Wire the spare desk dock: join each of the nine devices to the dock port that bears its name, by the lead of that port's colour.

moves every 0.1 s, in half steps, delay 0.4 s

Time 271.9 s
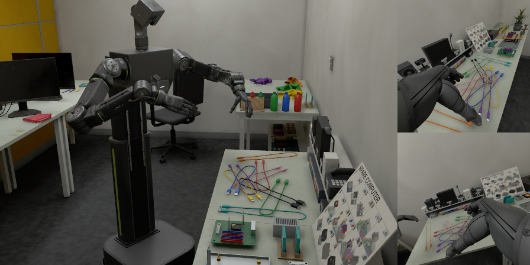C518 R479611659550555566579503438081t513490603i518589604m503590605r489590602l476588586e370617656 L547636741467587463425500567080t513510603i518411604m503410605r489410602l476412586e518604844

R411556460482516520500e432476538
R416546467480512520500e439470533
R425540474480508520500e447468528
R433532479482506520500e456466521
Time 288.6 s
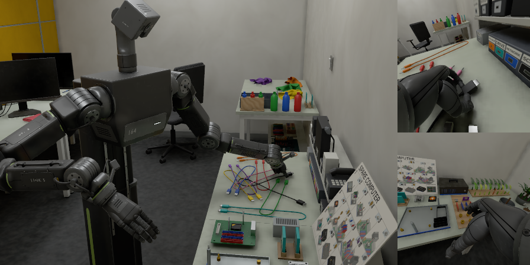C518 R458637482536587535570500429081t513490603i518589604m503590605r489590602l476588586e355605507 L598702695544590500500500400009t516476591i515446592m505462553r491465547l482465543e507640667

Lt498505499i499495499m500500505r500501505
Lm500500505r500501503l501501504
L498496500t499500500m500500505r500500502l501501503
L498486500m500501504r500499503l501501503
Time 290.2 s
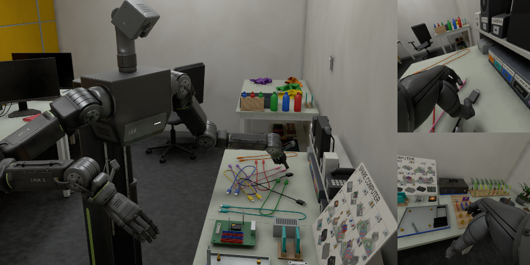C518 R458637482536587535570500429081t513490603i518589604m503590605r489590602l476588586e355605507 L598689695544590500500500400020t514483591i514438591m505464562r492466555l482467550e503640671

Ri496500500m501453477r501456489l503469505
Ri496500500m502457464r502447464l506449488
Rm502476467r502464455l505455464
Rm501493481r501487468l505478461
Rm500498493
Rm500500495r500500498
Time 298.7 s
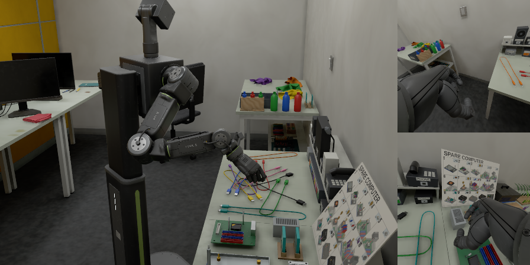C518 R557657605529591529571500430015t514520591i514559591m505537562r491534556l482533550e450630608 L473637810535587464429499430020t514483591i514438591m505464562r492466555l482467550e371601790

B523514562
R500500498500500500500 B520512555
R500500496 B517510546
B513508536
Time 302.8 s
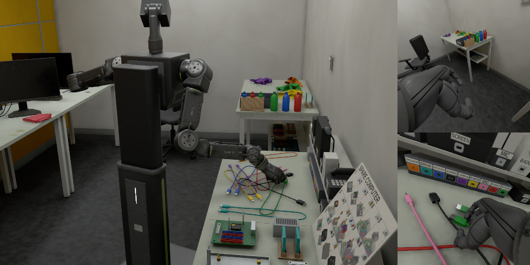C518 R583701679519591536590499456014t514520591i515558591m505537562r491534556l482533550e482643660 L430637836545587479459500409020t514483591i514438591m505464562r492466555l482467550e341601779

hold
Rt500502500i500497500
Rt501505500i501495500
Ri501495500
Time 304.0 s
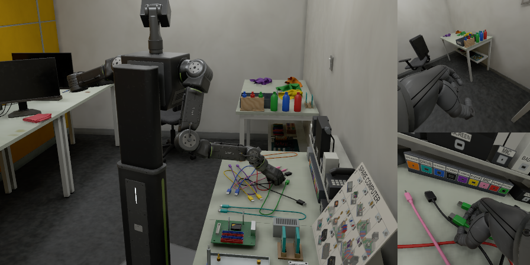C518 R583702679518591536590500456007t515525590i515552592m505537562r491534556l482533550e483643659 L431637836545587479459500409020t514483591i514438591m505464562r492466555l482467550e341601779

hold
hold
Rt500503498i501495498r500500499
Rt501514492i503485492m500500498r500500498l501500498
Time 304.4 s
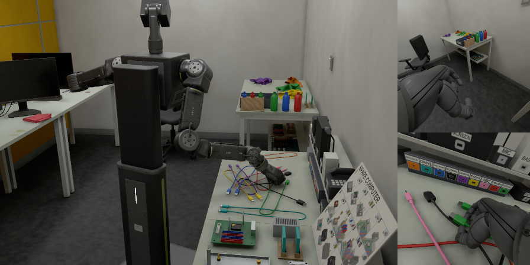C518 R583702679518591536590500456005t515527590i515554592m505537562r491534556l482533550e483643659 L431637836545587479459500409020t514483591i514438591m505464562r492466555l482467550e341601779

Rt503523484i505477484m500500497r500500497
R500500498t504526481i506476481
R500488498i506476481m500500497r500500498l501500498
R500472498r500500498
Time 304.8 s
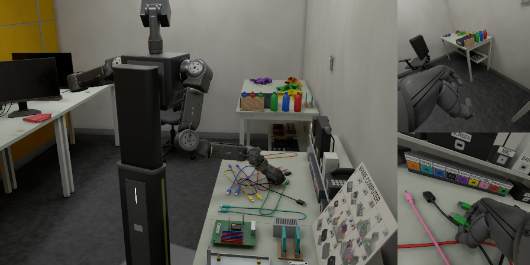C518 R583702679518591536590500456004t515528590i515553591m505537562r491534555l482533550e483643659 L431637836545587479459500409020t514483591i514438591m505464562r492466555l482467550e341601779

R501452494500504500500t504526481i506475481m500500497r500500498l500500498
R502438486500510500500r500500498l500500498
R504430461500522500500i506474480m500500497r500500498e488486485
R505424439500536500500e492484481
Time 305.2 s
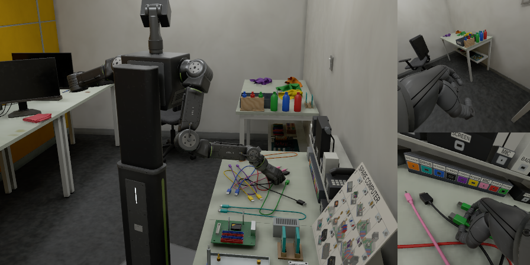C518 R583700679518591536590500456003t515529590i515553591m505537558r492534552l483533547e482643658 L431637836545587479459499409020t514483591i514438591m505464562r492466555l482467550e341601779

R507420415500548500500t504525480m500500498r500500498l500500498e495490489
R507418403500556500500e500498496
R506426395500562500500i506474479m500501499r500501498l500501498e507496487
R502442389500564500500e513498489
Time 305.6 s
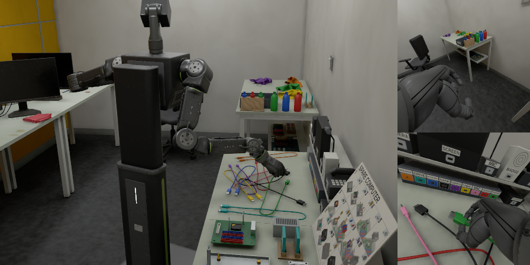C518 R584686671523592533582500442002t515530590i515553592m505537555r492533550l482533545e481640656 L431637836545587479459499409020t514483591i514438591m505464562r492466555l482467550e341601779

R495468384500566500500e514504502
R489492381500568500500e516514516
R487508381498568500500e523518522
R485514379498568500500m500500499r500501499l500501500e530518519
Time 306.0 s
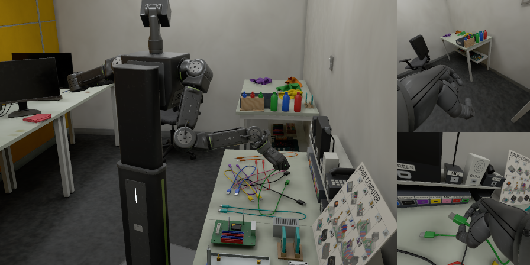C518 R585675654533591524559500419003t515530590i515553592m505537553r492534548l482534543e481639654 L431637836545587479459500409020t514483591i514438591m505464562r492466555l482467550e341601779

R485514379498568500500e540516514
R485516379498568500500e550516513
R483526381498568500500e558518518
R479540388500566500500
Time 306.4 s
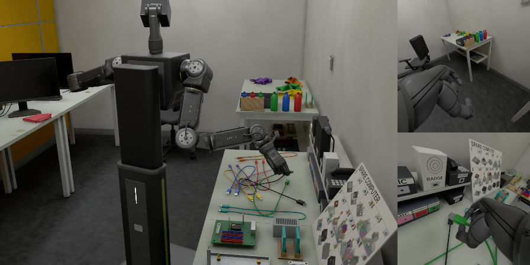C518 R583674632540591509521500402003t515530590i515553592m505538553r492535548l482534543e485642656 L431637836545587479459500409020t514483591i514438591m505464562r492466555l482467550e341601779

R475562402500560502500
R475578420498554502500
R477580442498542502500
R484574462498528500500
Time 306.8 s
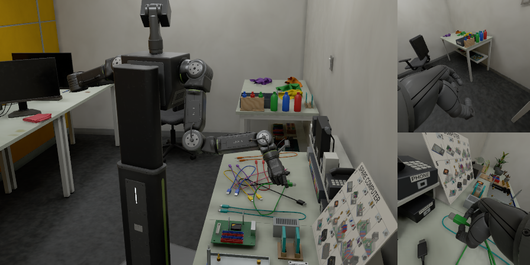C518 R580678611541591492480501402003t515530590i515553592m505538552r492535547l482535543e494644659 L431637836545587479459500409020t514483591i514438591m505464562r492466555l482467550e341601779

R490564479500516500500
R493556489500508500500
R498548496
R500540498
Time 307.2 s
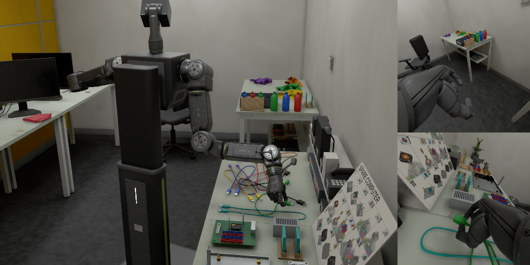C518 R576691598536591481454500411003t515530590i515553592m505538552r492535547l482535543e503645661 L431637836545587479459500409020t514483591i514438591m505464562r492466555l482467550e341601779

R500526500
hold
hold
hold
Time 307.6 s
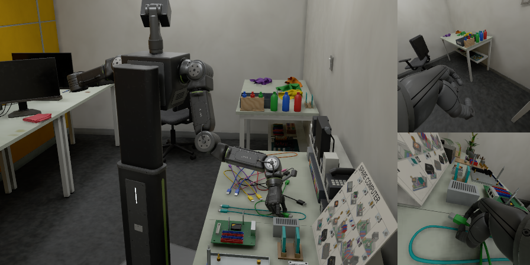C518 R575701597536591480451500413003t515530590i515553592m505538552r492535547l482535543e506646662 L431637836545587479459500409020t514483591i514438591m505464562r492466555l482467550e341601779

hold
hold
R500502498
hold
hold
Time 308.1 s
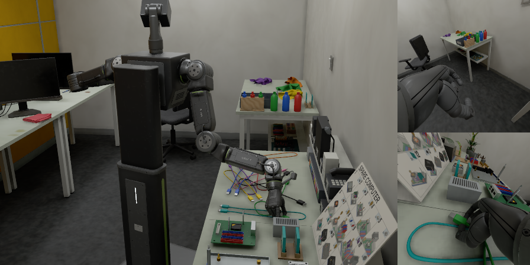C518 R575702597536591480451500413003t516530590i515553592m505538552r492535547l482535543e506646662 L431637836545587479459500409020t514483591i514438591m505464562r492466555l482467550e341601779

Rt504526479i507473478r499501500
hold
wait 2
Rt503524482i506474481m500500501
Rt500513491i503484490m500499504r500500501l500500501
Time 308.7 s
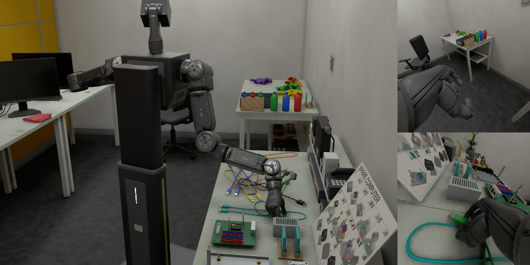C518 R575702597536591480451500413002t516530590i515553592m505538552r491536547l482535543e506646662 L431637836545587479459500409020t514483591i514438591m505464562r492466555l482467550e341601779

Rt498497499i500499498m500500505r500498505l501498505
Rt498490501i499506500m500498507r500498507l501498506
Rt498488502i498508500m500499506r500499506
Rt498489502i498508500m500500505r500500504l500499503
Rt498491500i499503500
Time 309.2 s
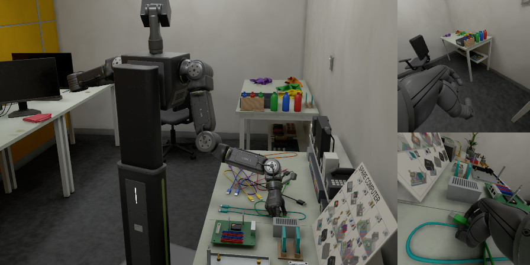C518 R575702597536591480451500413002t516530590i516553592m505537555r491536548l481535544e506646662 L431637836545587479459500409020t514483591i514438591m505464562r492466555l482467550e341601779

Ri499500500l500500501
R500498500i500499500
R500484500i500499500
R500468500t499499501
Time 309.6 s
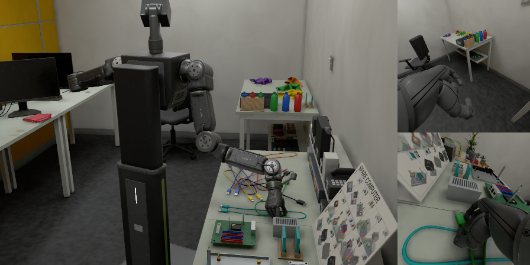C518 R575702597536591480451500413016t514520591i514560591m505536562r491534555l482533550e506646662 L431637836545587479459500409020t514483591i514438591m505464562r492466555l482467550e341601779

R498454500t500503500
R498448500t501504500e487496489
R500448500t501504500e489496487
R502460500e493496491
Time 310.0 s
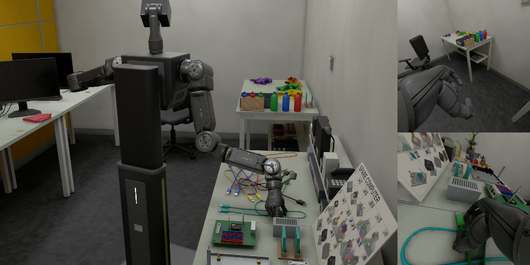C518 R575700597536591480451500413021t513515590i514560591m505537563r491534556l482533550e505646662 L431637836545587479459500409020t514483591i514438591m505464562r492466555l482467550e341601779

R500476500e497498494
R500492500
hold
hold
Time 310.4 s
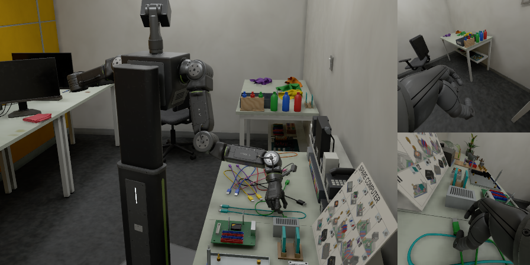C518 R575691597536591480451500413017t514519590i514559591m505537563r491534556l482533550e503645660 L431637836545587479459500409020t514483591i514438591m505464562r492466555l482467550e341601779

R503500510500494500500i500499500
R506498519500486500500t500504498i501494498m500500498r500500499l500500499
R508496537500472500500t500501499i500498499m500500499r500499500
R512494551500460500500t500499500i500501500m500500501l501500500
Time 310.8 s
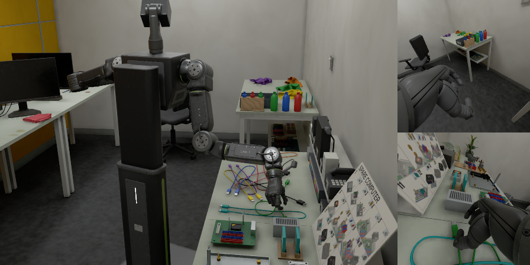C518 R575690597536591480451500413016t514519591i514559591m505537563r491534556l482533550e503645660 L431637836545587479459500409020t514483591i514438591m505464562r492466555l482467550e341601779

R515492567500448500500t500498501m500500501
R518492574500440500500t500499501
R521492580500436500500e442490488
R521492582500434500500r500501500e446484482
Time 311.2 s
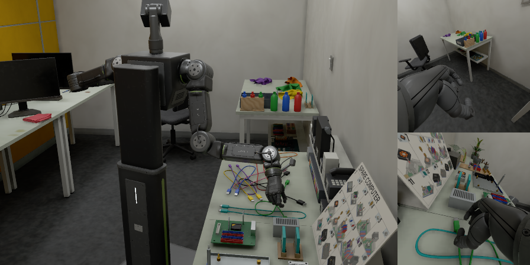C518 R576689603538591485464500407013t514521590i514557590m505536562r491533555l482533550e498646661 L431637836545587479459500409020t514483591i514438591m505464562r492466555l482467550e341601779

R521492584502434500500e453480475
R521492584502434500500e461476472
R523492584502434500500e470472465
R523492584502434500500e479468460
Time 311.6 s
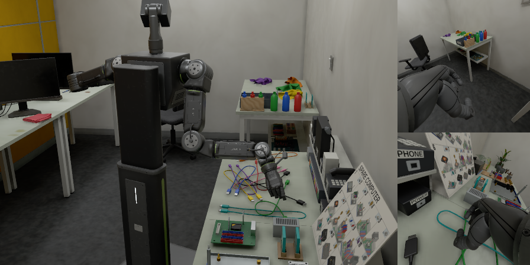C518 R580687619540592502506499400015t514520591i514559591m505537562r491534556l482533550e488645660 L431637836545587479459499409020t514483591i514438591m505464562r492466555l482467550e341601779

R523492584502434500500e489464453
R525492584502434500500
R525492584502432500500
R525492584502434500500
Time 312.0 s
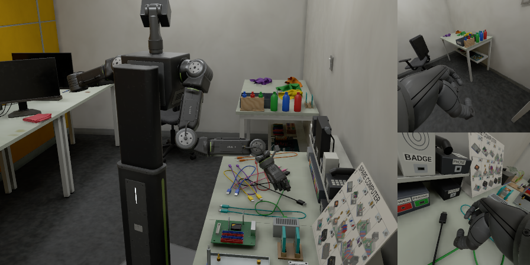C518 R583686633537592516541500409015t514520591i514559591m505537562r491534556l482533550e483640655 L431637836545587479459500409020t514483591i514438591m505464562r492466555l482467550e341601779

R523496582502436500500
R523506580502442500500
R521530576502456500500
R520552570500470500500
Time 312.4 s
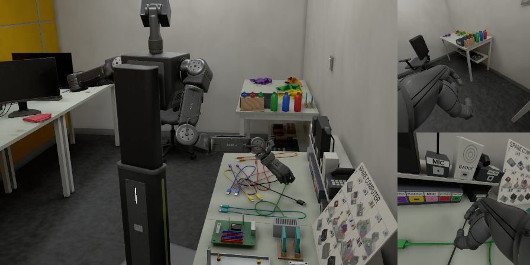C518 R587685649527592529574500432015t514520591i514559591m505537562r491534556l482533550e484633646 L431637836545587479459500409020t514483591i514438591m505464562r492466555l482467550e341601779

R516560555500484500500
R510552539
R506532521
hold
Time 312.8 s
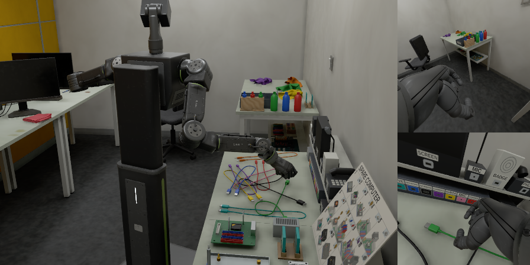C518 R591689663518591536590500456015t514520591i514559591m505537562r491534556l482533550e491631641 L431637836545587479459500409020t514483591i514438591m505464562r492466555l482467550e341601779

hold
hold
hold
hold
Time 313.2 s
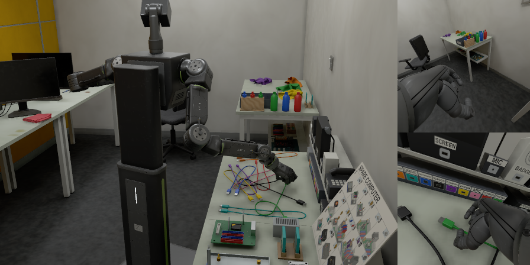C518 R592696668517591537591500459015t514520591i514559591m505537562r491534556l482533550e493635645 L431637836545587479459499409020t514483591i514438591m505464562r492466555l482467550e341601779

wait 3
R508504513
R513510525
R515520528
R510526521
R505528511500502500500
R502526504e507506507
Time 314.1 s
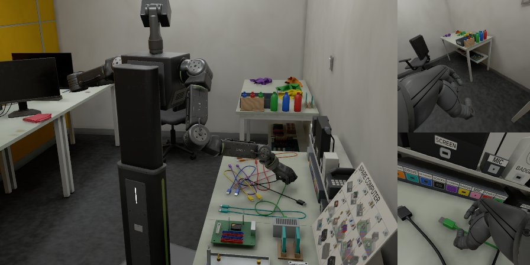C518 R593696669517591537591500459015t514520591i514559591m505537562r491534556l482533550e494636646 L431637836545587479459500409020t514483591i514438591m505464562r492466555l482467550e341601779

R500518500e506502501
Re504500498
hold
R500500500
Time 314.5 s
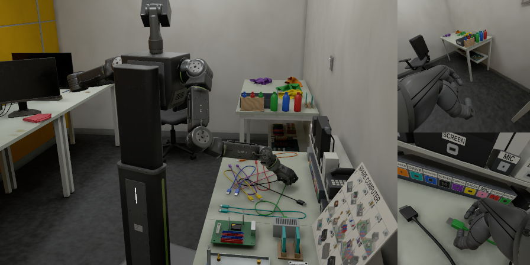C518 R594701673517591537591500459015t514520591i514559591m505537562r491534556l482533550e496639650 L431637836545587479459499409020t514483591i514438591m505464562r492466555l482467550e341601779

hold
Rt500503500i500498501
Rt501505500i501496501
Ri501495500
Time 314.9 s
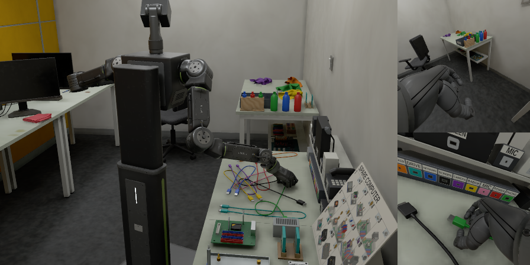C518 R594702673517591537591500458015t514520591i514559591m505537562r491534556l482533550e497639650 L431637836545587479459500409020t514483591i514438591m505464562r492466555l482467550e341601779

Ri500495500
Ri500495500
Rt500501500i500495500
Rt500502500i501495500
Rt499500500i500499500
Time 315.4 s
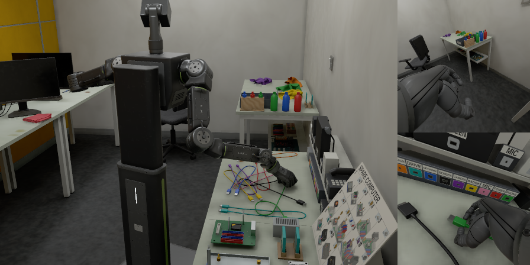C518 R594702673517591537591500458008t515525591i515554592m505536562r491534556l482533550e497639650 L431637836545587479459500409020t514483591i514438591m505464562r492466555l482467550e341601779

Rt501510495i502490494m500500499r500500499l500500499
Rt502520488i504481486m500500497r500500497l500500498
R500498500t504526481i506476479
R500486500t504526482m500500497l501500498
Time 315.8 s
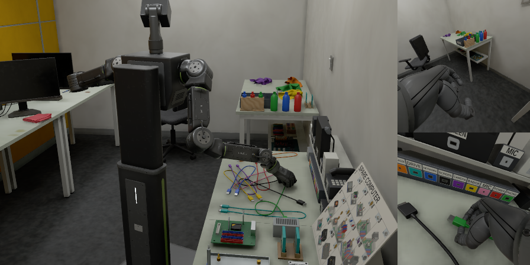C518 R594702673517591537591500458005t515525591i515550593m505536562r491534556l482533550e497639650 L431637836545587479459500409020t514483591i514438591m505464562r492466555l482467550e341601779

R502472498t504527481i506475479m500500497r500500498l501500498
R501456494500504500500i506474478r500500498
R503446490500512500500m500500497r500500498l500500498
R506456477500528500500
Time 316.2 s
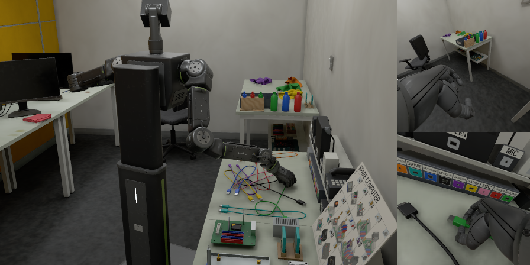C518 R594702673517591537591500458004t515527590i515550592m505536559r491534553l482533548e496639650 L431637836545587479459500409020t514483591i514438591m505464562r492466555l482467550e341601779

R508470465500544498500m500500498r500500498l500500498
R511482455498556498500m500500498r500500498
R510486449496562498500
R510488449496564498500
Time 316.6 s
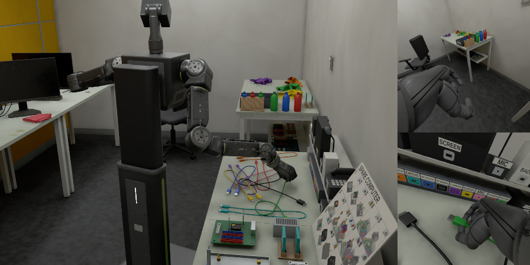C518 R595693671519592535588500452003t515528591i515550592m505537556r492534551l482533546e494638649 L431637836545587479459500409020t514483591i514438591m505464562r492466555l482467550e341601779

R512488446496566498500m500501499r500501498l500501499
R514490442496566500500e535528564
R513492438496566500500e546520553
R514496428496566500500
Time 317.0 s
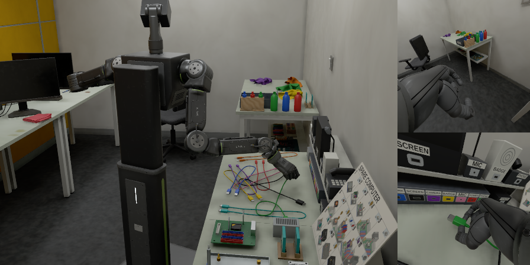C518 R597690662531592525565498424003t515528591i515550592m505537554r492534549l482533544e493646662 L431637836545587479459500409020t514483591i514438591m505464562r492466555l482467550e341601779

R515498420496566500500
R515500418496562500500
R515504422496556500500
R517520440496546500500
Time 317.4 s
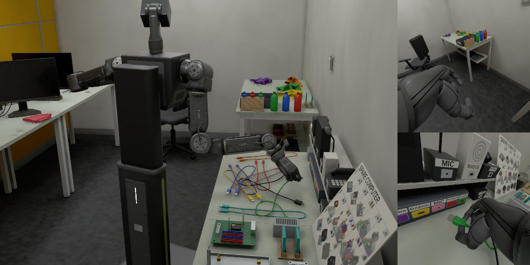C518 R600688651538592509530497405004t515528591i515550592m505538553r492534548l482534543e500650672 L431637836545587479459500409020t514483591i514438591m505464562r492466555l482467550e341601779

R522536459498534500500
R522544479498522500500
R521540490498512500500
R514526496500506500500
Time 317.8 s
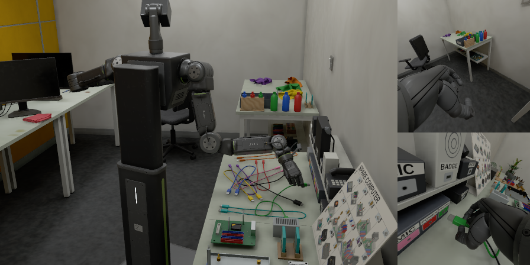C518 R603690636539592493493495400004t515528591i515550592m505538553r492534548l482534543e512650676 L431637836545587479459500409020t514483591i514438591m505464562r492466555l482467550e341601779

R506514497
hold
R500502498
hold
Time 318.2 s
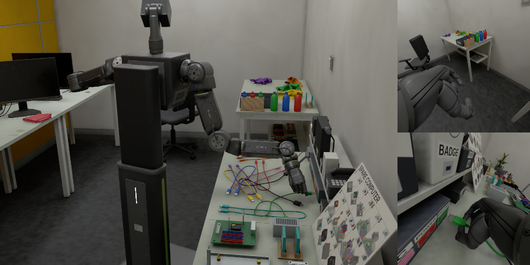C518 R606697634538592489485495401004t515528591i515550592m505538553r492534548l482534543e519649678 L431637836545587479459499409020t514483591i514438591m505464562r492466555l482467550e341601779

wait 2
R502498500496502500500
R504498502494504499500
R506498501494506499500
R506500501494506499500
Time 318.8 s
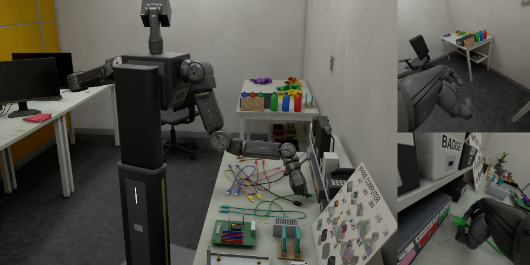C518 R607697634538592489485495401004t515528591i515550592m505538553r492534548l482534543e520649678 L431637836545587479459499409020t514483591i514438591m505464562r492466555l482467550e341601779

R506500499
R506500499
R506500499
R506498499
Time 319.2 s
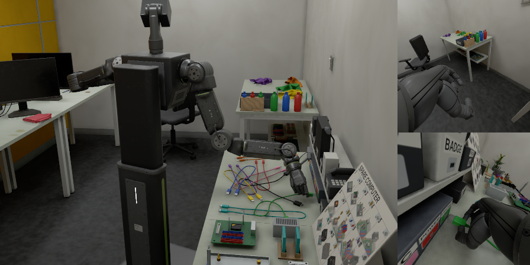C518 R608697634538591485482491402004t515528591i515550592m505538553r492534548l482534543e522649679 L431637836545587479459499409020t514483591i514438591m505464562r492466555l482467550e341601779

R506498497
R506500497
R508500497
R508500497
